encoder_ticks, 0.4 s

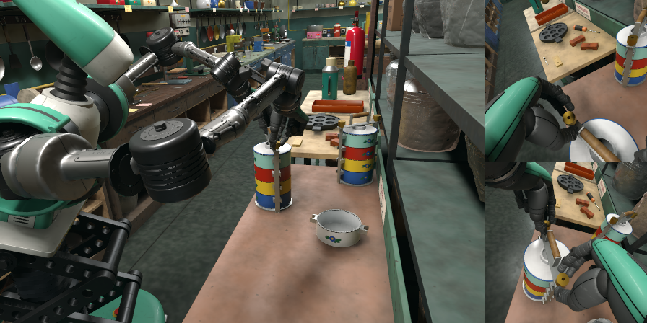R joints 120 32 -84 84 110 -62 5, 610 17 212, -24 20 -95, 63 78 1, 21, tips 15 29 124, 24 65 126, 6 65 125, -10 40 66, -22 39 59. L joints -31 145 65 109 78 -92 136, 611 145 213, 27 -14 -95, -46 -89 0, 21, tips 15 -29 124, 24 -65 125, 6 -64 126, -10 -40 66, -21 -39 59. Torso joints 67. Base. Camera 434 -803 507, 10 92 -38, 99 -13 -6
3411,2410,1091,3001,3299,1345,2106,21,15,29,124,24,65,126,6,65,125,-10,40,66,-22,39,59,1699,3694,2791,3284,2937,1006,3600,21,15,-29,124,24,-65,125,6,-64,126,-10,-40,66,-21,-39,59,67,0,0,2048

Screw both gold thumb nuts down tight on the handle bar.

3464,2452,1029,3113,3163,1416,2403,1,16,39,123,23,59,124,6,59,124,-10,40,66,-21,39,59,1691,3498,2800,3367,2887,1281,3146,14,15,-31,124,24,-60,125,6,-63,125,-10,-40,65,-22,-39,59,67,0,0,2048
